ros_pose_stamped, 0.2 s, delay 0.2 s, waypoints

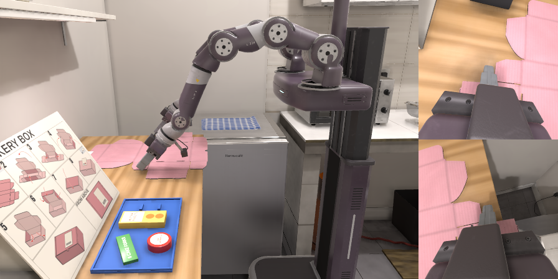R 654 -235 928, 66 -5 -75, -8 -100 0, 0. L 658 169 926, 66 -2 -75, -4 -100 0, 0. Base. Camera 430 1230 1378, -1 -95 -32, -100 2 -1
right_pose: {position: {x: 0.6540, y: -0.2347, z: 0.9282}, orientation: {x: 0.934, y: -0.036, z: 0.355, w: 0.016}}
right_gripper: {position: 0.0000}
left_pose: {position: {x: 0.6577, y: 0.1693, z: 0.9264}, orientation: {x: 0.935, y: -0.017, z: 0.354, w: 0.004}}
left_gripper: {position: 0.0000}
base: {forward: 0.0000, left: 0.0000, turn_left: 0.000}

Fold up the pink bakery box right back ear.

right_pose: {position: {x: 0.6500, y: -0.2353, z: 0.9176}, orientation: {x: 0.933, y: -0.035, z: 0.359, w: 0.017}}
right_gripper: {position: 0.0001}
left_pose: {position: {x: 0.6545, y: 0.1692, z: 0.9164}, orientation: {x: 0.933, y: -0.016, z: 0.358, w: 0.005}}
left_gripper: {position: 0.0002}
base: {forward: -0.0001, left: -0.0008, turn_left: 0.000}
